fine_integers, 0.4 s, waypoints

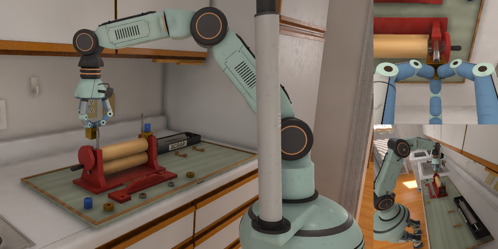R 460 325 204, -1 0 -100, 49 87 -1, 6, tips 0 -11 131, 10 6 132, -10 5 131. Base. Camera -379 868 426, 63 -75 -21, -76 -65 4
46001,32493,20430,-7901,-30318,81,641,0,-1111,13135,1001,562,13165,-968,528,13137,0,0,0

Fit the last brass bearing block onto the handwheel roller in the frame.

45883,32522,18074,-7916,-30349,72,0,0,-351,12636,-180,-83,12223,124,-40,12321,-2,-1,-1
